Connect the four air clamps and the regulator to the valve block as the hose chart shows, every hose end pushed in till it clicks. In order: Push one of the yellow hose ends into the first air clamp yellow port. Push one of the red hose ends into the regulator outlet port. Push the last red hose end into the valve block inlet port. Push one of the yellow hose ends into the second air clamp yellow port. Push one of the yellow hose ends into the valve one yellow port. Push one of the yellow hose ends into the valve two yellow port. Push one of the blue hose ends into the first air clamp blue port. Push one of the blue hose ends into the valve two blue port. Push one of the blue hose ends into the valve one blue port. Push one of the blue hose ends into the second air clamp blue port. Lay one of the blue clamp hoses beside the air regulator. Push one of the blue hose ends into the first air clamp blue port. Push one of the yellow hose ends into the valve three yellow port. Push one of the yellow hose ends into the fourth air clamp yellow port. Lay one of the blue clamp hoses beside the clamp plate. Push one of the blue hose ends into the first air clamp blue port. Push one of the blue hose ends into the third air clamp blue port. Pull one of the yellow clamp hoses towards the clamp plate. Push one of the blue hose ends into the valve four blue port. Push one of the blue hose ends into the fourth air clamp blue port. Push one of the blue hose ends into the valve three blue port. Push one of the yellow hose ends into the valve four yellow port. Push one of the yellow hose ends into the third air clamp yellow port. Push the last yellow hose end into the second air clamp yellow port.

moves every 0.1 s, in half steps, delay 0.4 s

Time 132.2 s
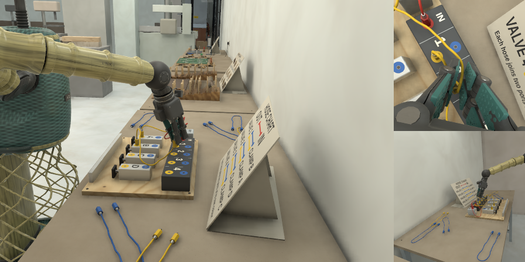C519 R489588504528592527569500428012e378509419

R497506498
R495506497503500499500
R497506498
R498506499501500498500
R499506502
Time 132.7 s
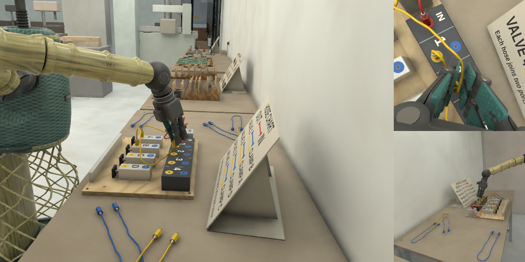C519 R489589503529592527569500428012e377510419

R497506501
R497504498
R495502497
R495500497
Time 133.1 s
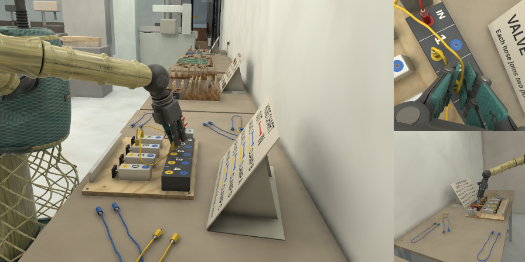C519 R488590503529591528569500428012e376511418

R495498497
R500498496
R507500493
R508500491e501508498
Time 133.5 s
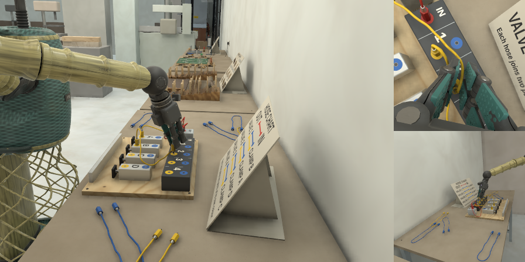C519 R488591502529591528569500428012e375512417

R509500494
R509500501
R509498508
R510498511
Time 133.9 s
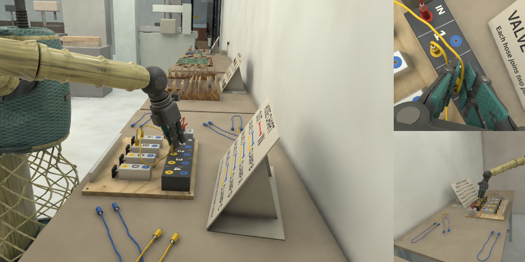C519 R488591501529591528569500428012e375513417

R510498511
R504500512
R498500515
R495498516
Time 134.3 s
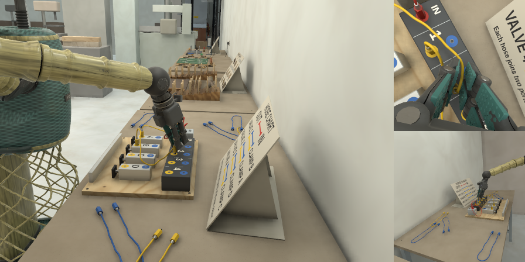C519 R490591501529591528569500428012e377512418

R494498513
R492498509
R489500507
R487500506
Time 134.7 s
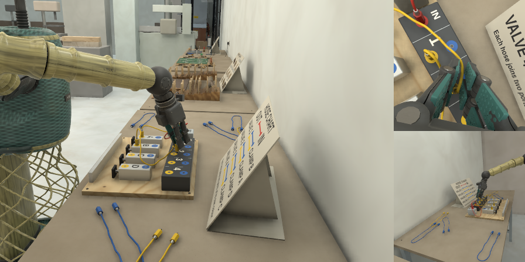C519 R491591503529591528569500428012e379511419

R485500505
R487498499
R490498494
R489498491
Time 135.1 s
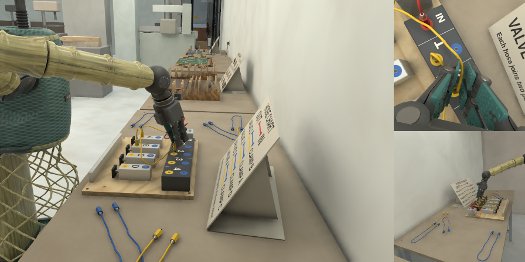C519 R489591505529591528569500428012e378510419

R491500492
R496500491
R500500488
R503500488
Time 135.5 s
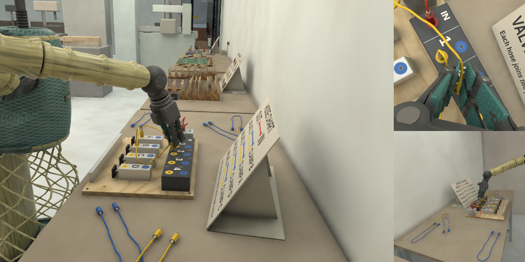C519 R487591505529591528569500428012e376511418

R503498488
R506498494
R511498502e510500504
R513500506e515498507
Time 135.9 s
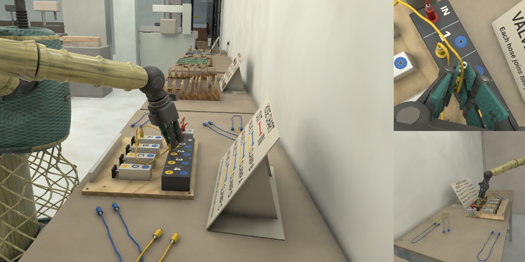C519 R486591502529591528569500428012e374513417

R510500506e511498505
R503498507
R499496506
R499496506
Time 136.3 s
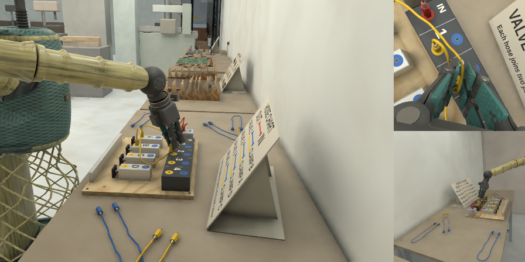C519 R487591501529591528569500428012e374513417

R500498507
hold
hold
hold
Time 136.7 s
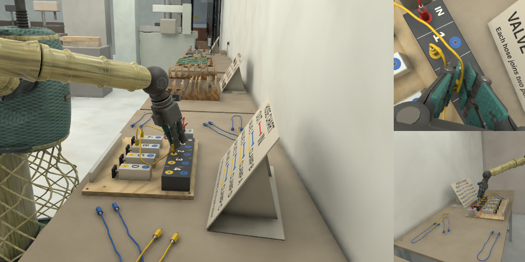C519 R488591502529591528569500428012e376513417

R499500502
R499502502
R499506502
R499506502
R499506502
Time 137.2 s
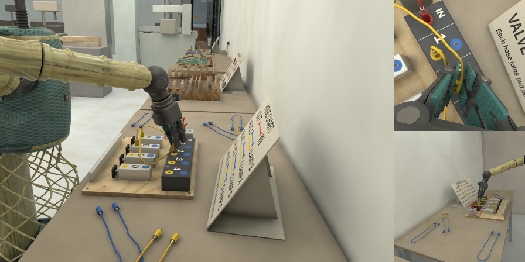C519 R488591503529591528569500428012e376512418

R501508503498500503500
R501512503494500506500
R502514504493500507500
R502516504494502506500
